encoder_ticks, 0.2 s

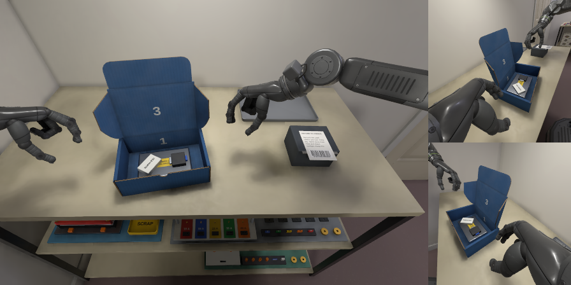R joints 109 61 -107 100 120 -43 5, 500 -181 158, -22 42 -88, 86 51 3, 44, tips 15 18 124, 24 76 125, 7 77 125, -10 40 66, -21 39 59. L joints 83 62 -72 87 122 -65 -16, 504 242 158, -27 -39 -88, -74 67 -8, 50, tips 15 -15 124, 24 -79 126, 7 -81 125, -10 -40 66, -22 -39 60. Torso joints 236. Base. Head -13 42. Camera 120 -18 523, 66 -16 -73, -22 -98 2
3291,2737,833,3191,3419,1562,2108,44,15,18,124,24,76,125,7,77,125,-10,40,66,-21,39,59,2992,2751,1232,3042,3435,1308,1865,50,15,-15,124,24,-79,126,7,-81,125,-10,-40,66,-22,-39,60,236,0,0,2048,1904,2522

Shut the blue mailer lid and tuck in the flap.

3206,2626,907,2946,3593,1463,1993,45,15,17,124,24,77,125,7,77,125,-10,40,66,-21,40,58,3019,2617,1226,2804,3476,1232,1894,46,15,-16,124,24,-77,126,7,-78,125,-10,-41,66,-22,-39,59,238,0,0,2048,1904,2522
